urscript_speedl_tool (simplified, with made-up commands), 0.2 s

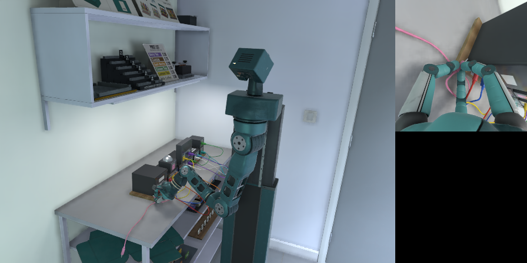R -186 799 1359, -60 64 49, 30 -38 87, 6, tips 0 -13 152, 7 4 150, -12 7 152. Base. Camera 1671, 1 30 95, 100 -4 0

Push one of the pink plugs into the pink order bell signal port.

speedl(in_tool([-0.019, -0.008, 0.010, 0.00, 0.00, 0.00]), a=5)
rq_move(240)
set_thumb([0.000, -0.009, 0.004])
set_index([0.005, 0.006, 0.002])
set_middle([-0.011, 0.011, 0.006])
set_base([0.000, 0.000, 0.00])
